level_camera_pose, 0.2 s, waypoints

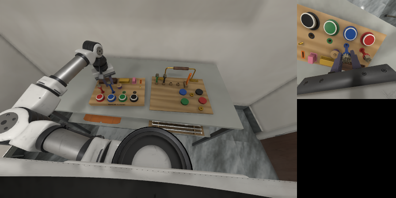R -250 470 436, 0 100 0, -87 0 -49, 25. Base. Head 4 56. Camera 598, 0 83 56, 100 0 0
R437618359500600500413500451025 B500500500 E500500

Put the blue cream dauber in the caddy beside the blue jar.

R438619359500600500413500451021
